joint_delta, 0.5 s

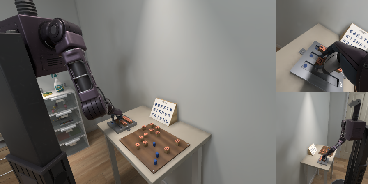R joints -13 23 -34 101 -25 -53 87, 342 -126 34, 13 22 -97, 87 -50 0, 17, tips 13 19 104, 13 60 105, 6 37 62, -9 34 55, -18 33 49. Torso joints 893. Base. Camera -355 -658 491, 85 42 -30, 41 -91 -11

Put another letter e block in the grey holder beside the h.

R499496502496496501504491t500507500i500495500m500500500r500500500l500500500 B500500500
